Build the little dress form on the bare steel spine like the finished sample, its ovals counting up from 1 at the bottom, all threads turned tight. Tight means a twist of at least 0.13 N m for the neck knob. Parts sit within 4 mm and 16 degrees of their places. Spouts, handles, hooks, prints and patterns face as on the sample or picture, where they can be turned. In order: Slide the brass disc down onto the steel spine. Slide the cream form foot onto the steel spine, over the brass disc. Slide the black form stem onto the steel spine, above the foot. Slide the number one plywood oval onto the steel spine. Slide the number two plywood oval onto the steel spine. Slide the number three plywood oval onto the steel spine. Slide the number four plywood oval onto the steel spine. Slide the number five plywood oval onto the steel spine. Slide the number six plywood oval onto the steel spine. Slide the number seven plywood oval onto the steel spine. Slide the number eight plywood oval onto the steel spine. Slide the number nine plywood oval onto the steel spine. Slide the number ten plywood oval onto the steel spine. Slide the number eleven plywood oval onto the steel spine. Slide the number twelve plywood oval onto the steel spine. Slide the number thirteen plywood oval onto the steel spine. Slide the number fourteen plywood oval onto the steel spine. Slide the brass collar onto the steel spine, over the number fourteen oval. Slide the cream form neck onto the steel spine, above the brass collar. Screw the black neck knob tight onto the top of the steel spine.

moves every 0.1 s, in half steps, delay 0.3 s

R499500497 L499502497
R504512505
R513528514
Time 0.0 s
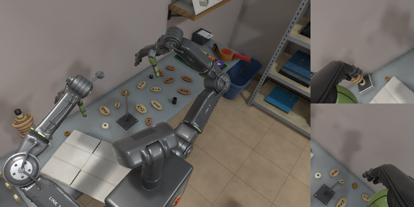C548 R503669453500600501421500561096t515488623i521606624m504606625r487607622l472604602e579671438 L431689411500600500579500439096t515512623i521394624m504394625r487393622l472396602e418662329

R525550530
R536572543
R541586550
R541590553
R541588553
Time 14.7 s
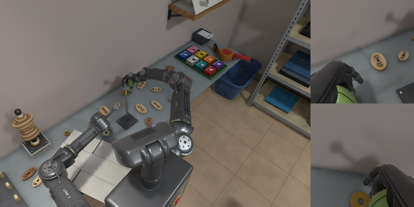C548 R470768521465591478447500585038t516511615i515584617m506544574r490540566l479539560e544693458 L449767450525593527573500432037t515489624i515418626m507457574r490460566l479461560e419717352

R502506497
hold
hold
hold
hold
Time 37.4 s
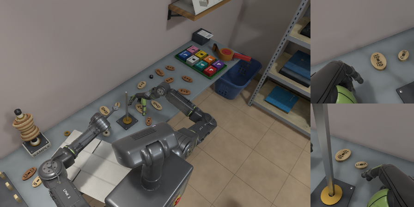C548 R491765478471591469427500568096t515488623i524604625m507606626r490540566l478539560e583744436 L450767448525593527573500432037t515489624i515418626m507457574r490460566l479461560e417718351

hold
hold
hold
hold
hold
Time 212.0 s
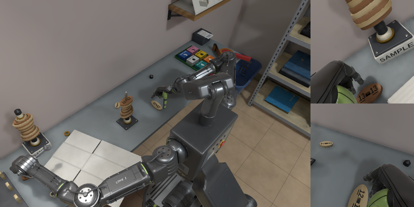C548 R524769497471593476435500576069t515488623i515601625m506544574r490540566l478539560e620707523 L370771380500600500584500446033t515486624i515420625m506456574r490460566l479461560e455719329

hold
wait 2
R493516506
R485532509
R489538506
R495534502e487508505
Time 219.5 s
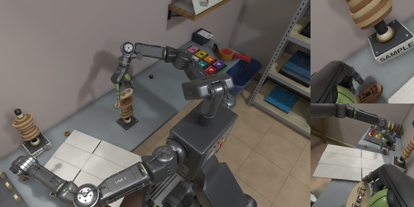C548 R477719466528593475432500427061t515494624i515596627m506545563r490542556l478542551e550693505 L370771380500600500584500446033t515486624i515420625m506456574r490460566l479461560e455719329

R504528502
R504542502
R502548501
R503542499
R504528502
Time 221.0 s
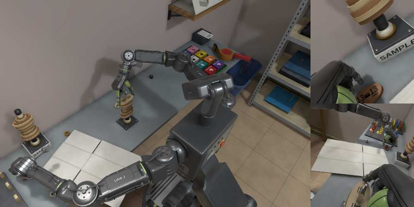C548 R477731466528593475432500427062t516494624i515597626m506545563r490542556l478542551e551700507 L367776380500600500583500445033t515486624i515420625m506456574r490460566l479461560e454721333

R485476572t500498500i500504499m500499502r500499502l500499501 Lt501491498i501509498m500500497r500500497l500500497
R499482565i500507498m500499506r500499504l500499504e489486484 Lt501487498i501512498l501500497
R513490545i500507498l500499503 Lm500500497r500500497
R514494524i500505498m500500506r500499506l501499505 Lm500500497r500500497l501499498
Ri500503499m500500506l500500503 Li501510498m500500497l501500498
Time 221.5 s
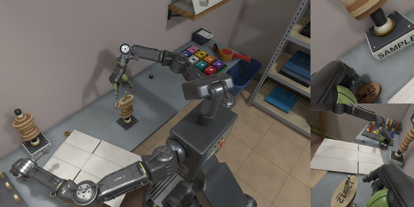C548 R473726477528593475432500427068t516488623i515597626m506545563r490542556l478541551e546698503 L367779381500600500584500445020t515478624i515429625m506456573r490460565l478461559e454722333

Rt499500500r500499505l500500503 Lm500500497r500500497l500500498
Ri500503499m500500503r500500502l500500502 Lm500500497r500500497l500500498
Ri500502499r500500502
Rm500500501 Lm500500497r500499497l500499498
Rl500500501 L503498499
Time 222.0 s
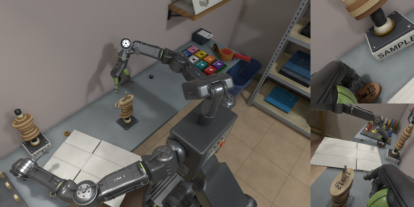C548 R474724483528593475432500427071t516487623i515603625m506544573r490540564l478540557e546697503 L367778381500600500584500445019t515477624i515429625m506456568r490460561l479460555e454722333

hold
Lm500499498r500499499l500499498
R503502499l501499501
hold
Lr499499499
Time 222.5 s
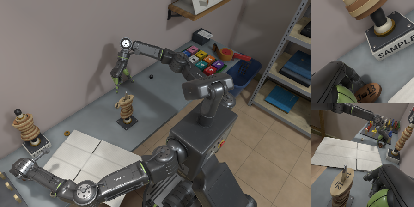C548 R474724483528593475432500427070t515487623i515601625m506544574r490540566l478540559e546697503 L367778380500600500584500445019t515477624i515429625m506456564r490459557l479459552e454722333

R504506502499506502500t500512501i500489500 L506488501
R505516504499518502500 L507466503
R506528507500534500500t500514501 L523446517
R505542509500548500500t500513500i500490499 L551436538500502500500
R507550510500556500500t500513500i500488500e574510551 L573436552500504500500
R507554510500560500500t500512500i500488500e569500542 L582442561500504500500
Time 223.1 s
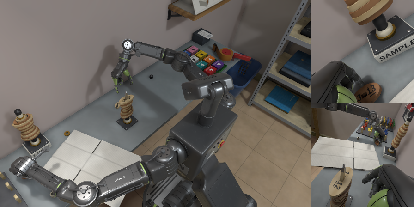C548 R474727483525593472425500433054t515498624i515591626m506544574r490540566l479539560e549698506 L368774381500600500584500445020t515477624i515429625m506455563r490458556l478458551e454721332

R505552509499560502500t500504500i500494500e562494532 L583446564501504498500
R505552509499558502500t500503500e556486523 L583448564501504498500
R505546509499552502500t500503500 L583448564500506500500
R504534506499540502500 L584448562
R503520503500524500500t500501500i500497500 L583448564501504498500e489486515
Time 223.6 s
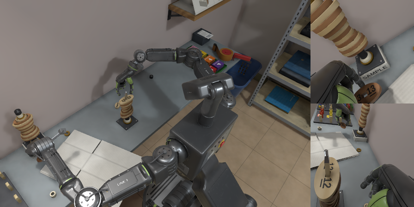C548 R474741485507593463402500481033t515513624i515578625m506544574r490540566l479539560e567699517 L388757396500600500582500443020t515477624i515429625m506455563r490458556l478458551e457716325

R502508501500510500500t500505500i500492500m500500498r500500498l500500499 L585448564499506497500e489486526
R500502500t500502500i500498500m500499500r499500500l500500499 L583448564e483486532
Rt500501500i499502500r500500501l500500501 L583448564500504500500e481486537
Rm500500501r500500501l500500501 L583446564501504498500e480478546
Ri500503500 L583448564501506498500e478480554
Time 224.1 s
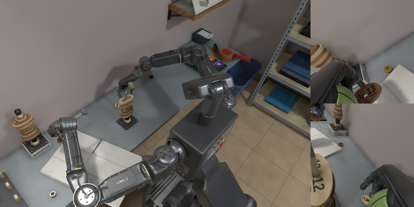C548 R474747486497593462400499506026t515517624i515573625m506544573r490540565l479539559e573695519 L410743414500600500579500439020t515477624i515429625m506455563r490458556l478458551e456713328

Ri500501500 L583450564e478478564
L583448564498504499500e479472572
L583448564498504499500e483462576
L586448563500506500500
R503500499 L584448562
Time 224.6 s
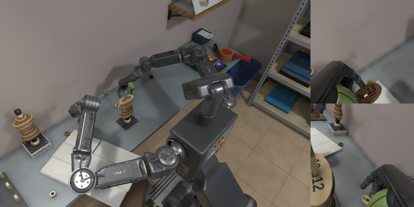C548 R474747486497593462400499506028t515517624i515577625m506544574r490540566l479539560e573695519 L433728431500600500577500436020t515477624i515429625m506455563r490458556l478458551e450708341

L583448564501504498500
L583452564501504498500
L586460563500504500500
L582474561500504500500
L576490556e522460567
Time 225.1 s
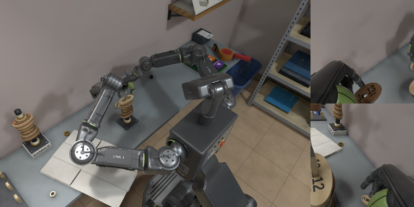C548 R474747486497593462400499506028t515517624i515577625m506544574r490540566l479539560e573695519 L455714449500600500574500433020t515477624i515429625m506455563r490458556l478458551e448697364

L563504546e524458548
L550510536e520472538
L533512524
hold
L503502499
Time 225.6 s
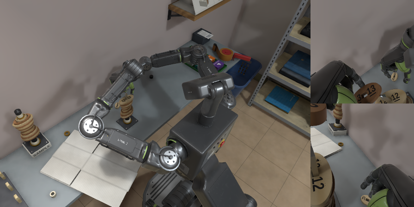C548 R474747486497593462400499506028t515517624i515577625m506544574r490540566l479539560e573695519 L475710464500600500573500432020t515477624i515429625m506455563r490458556l478458551e453686384

hold
hold
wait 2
R498502499 L501502498
L499502497
hold
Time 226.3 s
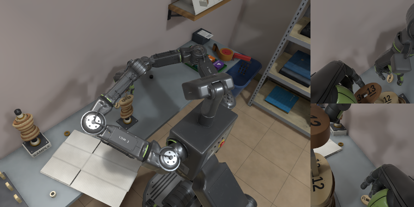C548 R474747486497593462400499506028t515517624i515577625m506544574r490540566l479539560e573695519 L478711466500600500573500432020t515477624i515429625m506455563r490458556l478458551e455685388

hold
hold
L505510498
L505520498
L503530499
L501536498
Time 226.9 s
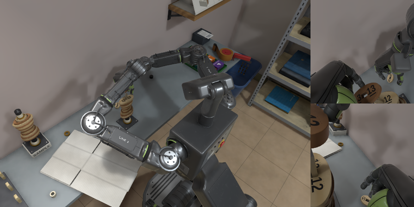C548 R474747486497593462400499506028t515517624i515577625m506544574r490540566l479539560e573696519 L478711466500600500573500432020t515477624i515429625m506455563r490458556l478458551e454685387

L501540498503500497500
L500542496510500492500
L496528494522500479500
L495512491534500469500
L495512491533500471500
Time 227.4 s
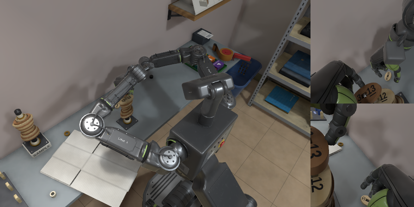C548 R474747486497593462400499506028t515517624i515577625m506544574r490540566l479539560e573695519 L478719466501600501573500432020t515477624i515429625m506455563r490458556l478458551e453690387

L496522494526500477500
L499530497513500486500t499490498r500499499e491532465
L501530498504500495500e497514483
L503520499
hold
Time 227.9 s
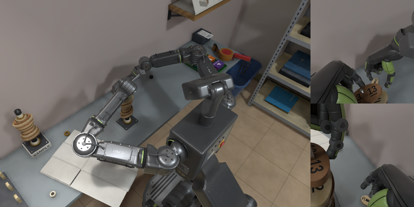C548 R474747486497593462400499506028t515517624i515577625m506544574r490540566l479539560e573695519 L478725465523594526573500432020t515477624i515429625m506455563r490458556l478458551e447703373

hold
hold
Lt500491499i501508499
Lt500500501i500497501m500500501r500500501
Lt500513502i500485502m500501505r500500503l500500501
Lt500528500i500470499m500502508r500501503
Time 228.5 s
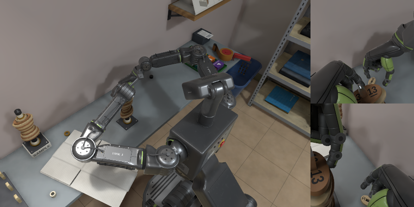C548 R474747486497593462400499506028t515517624i515577625m506544574r490540566l479539560e573695519 L478729465525593527573500432020t514477624i515429625m506455563r490457556l478458551e446705371

Lt501532498i500470497m500500506r500501505l501503505
Lm500500506r500501504l501502507
Lt501512497m500500505
Lt500505499i500497500r500500502l500500504
Lr500500502
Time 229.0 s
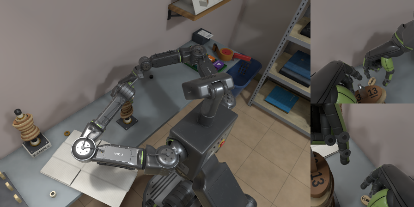C548 R474747486497593462400499506028t515517624i515577625m506544574r490540566l479539560e573695519 L478729465525593527573500432056t514500625i515402626m506457570r490458559l478459552e446705371

Lr500500502
Lr500500502
hold
Lr500501501
Lr500501501
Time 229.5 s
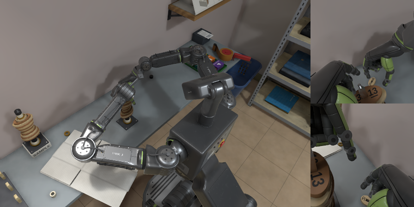C548 R474747486497593462400499506028t515517624i515577625m506544574r490540566l479539560e573695519 L478729465525593527573500432072t515513623i515394623m506457575r490459565l478461559e446705371

R502502501 L499498497
R496512505 L486490483
R489528510 L469486466500498500500r500500501
R479548517 L444496453500488500500
R469566525503502499500 L423516448497476501500t500495502i500510502
R465574530e465546491 L413540459497460501500t500488502i500518498
R467572529e466546489 L410560475496446500500t500489501i500517496
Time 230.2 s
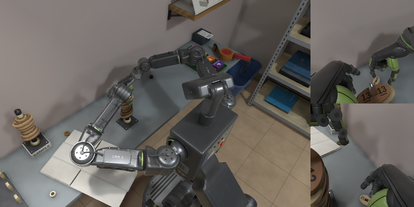C548 R472751488497593462400499506028t515517624i515577625m506544574r490540566l479539560e572697519 L473726461525593528574500433072t515513623i515394623m506457575r490460566l478461559e446705366

R476556524500500500500 L412566482495440502500t500488499i500513488
R486534518 L413568483495440502500t500491495i501512485
R495516506 L413568483495440502500t500489488i501510488
L413566483495440502500t501488484i501504494e496518523
L413566485495442502500t501489486i500502498e498514530
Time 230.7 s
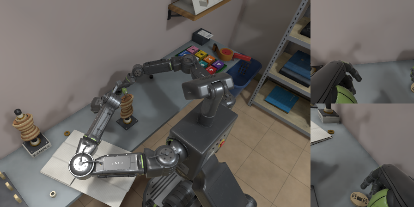C548 R463769496498593463400500507028t515517624i515577625m506544574r490540566l479539560e563710517 L448740452511594533596499472047t515498624i515417617m506457575r490460566l478461559e447710356

R502500501 L411566484496442500500t499497498i500502499m500500499r500500499
L411568484496440500500t499498502i500506499m500500497r500500498l500500499
L413568485496440500500t500501499i500500501m500499500r500501500l500500501
L413566485496440500500t500498497i500501500m500499500r500501500l501500500
L414564486496442498500t501499496i500497500m500500502r500500501l501500501
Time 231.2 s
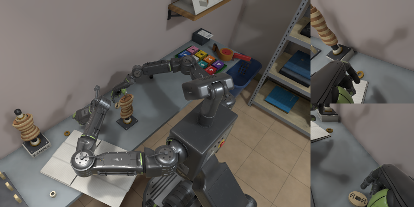C548 R463770496498593463400500507028t515517624i515577625m506544574r490540566l479539560e562712516 L422758447493595529596499527028t516484609i516425607m506457574r490460566l478461559e446716362

L432552489496454498500t500502500i500499500
L453536492498468499500t500498499i500502500m500500499r500499499l500500499
L477518496499484502500t500498499i500499500m499500500r500499500l499500500
Li500499500m499500500r500500501l500500501
L502500501500500500500m500500501r500500501l500500501
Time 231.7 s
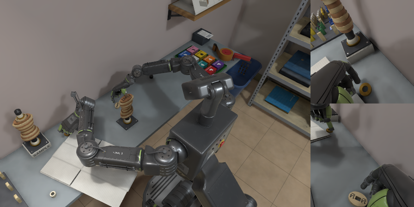C548 R463770496498593463400500507028t515517624i515577625m506544574r490540566l479539560e562712516 L400774444482597518572500570028t516484607i516425607m506457575r490460566l479461560e447723377

hold
hold
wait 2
L502498501
hold
hold
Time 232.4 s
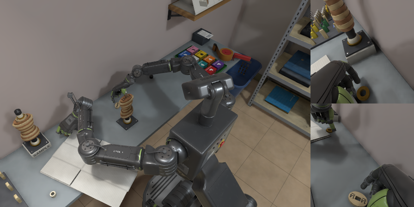C548 R463770496498593463400500507028t515517624i515577625m506544574r490540566l479539560e562712516 L398776443481597517568500573026t516481606i516425607m506456575r490460566l478461560e448725381

L503500499
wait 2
R492516499500502500500
R486530498
R488536497500502500500
R496530498t500506500i500494500
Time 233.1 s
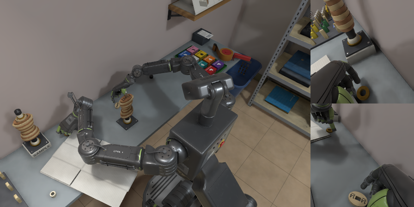C548 R463770496497593463400500507028t515517624i515577625m506544574r490540566l479539560e562712516 L398775443481597517568500573026t516481606i516425607m506456575r490460566l478461560e448724381

R501520498t500512500i500488500
Rt500508500i500491500
R503506499i501496499m500500499r500500499l500500499
Rt500508498i501492498m500500497r500500497l501500497
Rt500512497i501489497
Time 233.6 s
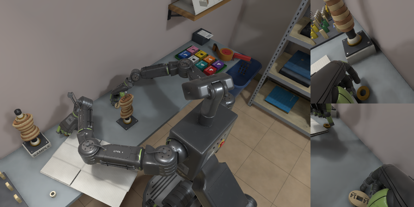C548 R460777496497593463400500509018t515524624i515570625m506544574r490540566l479539560e559717515 L398775443481597517568500573026t516481606i516425607m506456575r490460566l478461560e448724381

Ri501490498m500500497r500500497
Rm500500497r500500497l501500497
Rm500500497
R503502499m500500497r500500497
R505486502499496502500m500500497r500500497l500500498
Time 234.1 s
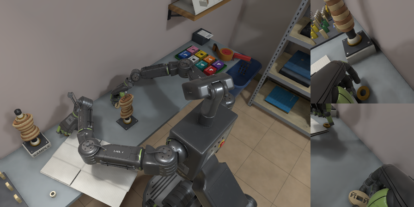C548 R460777496497593463400500509014t516526624i515567625m507544571r490540563l479539557e559717515 L398775443481597517568500573026t516481606i516425607m506456575r490460566l478461560e448724381

R513472510500488500500
R529476528500470500500t501506499i501494499m500500497r500501497l500501498e511510505
R544490544500452500500t500503499i500497499r500501499e504526500
R543502541499454502500t500504499i500496499m500501499r499502500l500501500e493528497
R531508529499464502500t500506499i500494499r499502500l500501500 Le499492502
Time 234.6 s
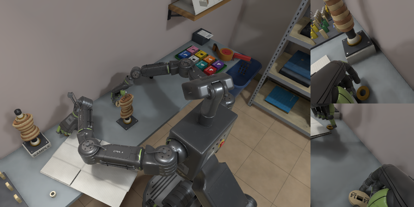C548 R462773498500593463400500501014t515526624i515568625m507544566r490540559l479539553e560716515 L398776443481597517568500573026t516481606i516425607m506456575r490460566l478461560e448724381

R518518514500480500500t501505499i501496499
R507526503t501504500m500500501
R503518499r500500501l500500501
Rm500499501
R503502499t500504499i500496500m500500501
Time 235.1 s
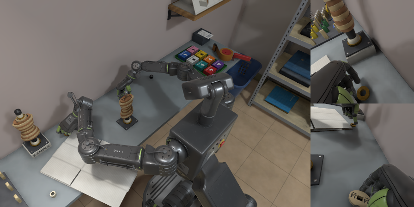C548 R471776506511593464404500471015t515526624i515568625m507545565r490542558l479541553e559722514 L398775444481597518568500573026t516481606i516425607m506456575r490460566l478461560e448723381

hold
Rt500503499i500497499
R500502500t500501500i500499499
R501502503t500499500i500501499
Rt500496500i501503500
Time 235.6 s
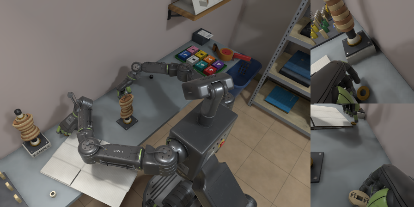C548 R471777506511593464404500471015t516526624i515568625m507544566r490542559l478541554e559723514 L398775443481597517568500573026t516481606i516425607m506456575r490460566l478461560e448723381

R502498501t499494500i500505500
R503482497t499490500i500507500m500499503r500499503l500500502
R505464494500504500500i500505500m500499505r500499504l500500503
R506470496500524500500t500497500i500502501m500500506r500499504
R507488499502544501500r500498503
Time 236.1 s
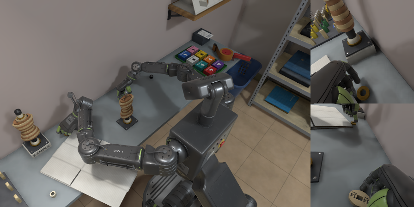C548 R471777507511593464404500471022t516522624i515573625m507544567r490542559l478541554e559723514 L398776443481597517568500573026t516481606i516425607m506456575r490460566l478461560e448723381

R508496497500552500500t500501500m500500503r500499503l500500502e554462526
R506496496500554500500r500500502
R504498495500554500500
R506500496500552500500i500501500r500500501l501499501e513426499
R506496496500548500500
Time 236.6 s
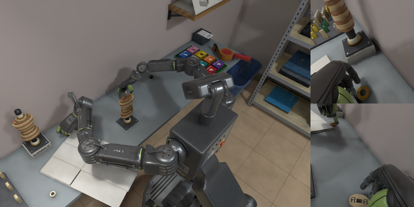C548 R472771506499593463400500503028t515517624i515576626m507544573r490540565l478541557e569716520 L398775444481597518568500573026t516481606i516425607m506456575r490460566l478461560e448723381

R506496496500544500500e491434485
R506498496498544499500l500499501e495468491
R507500494498550499500e504502502
R504498495500554500500e498518504
R504496495502556501500
